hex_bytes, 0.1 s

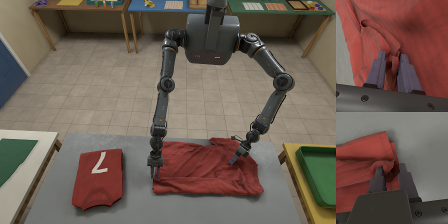R -84 1125 436, -4 74 -67, -100 0 6, 25. L 405 1125 527, -56 67 -48, 46 74 49, 24. Base. Camera 1937, 0 76 65, 100 0 0

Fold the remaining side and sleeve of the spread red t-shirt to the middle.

800800800800800800B4A800800800800800800BFB800800800
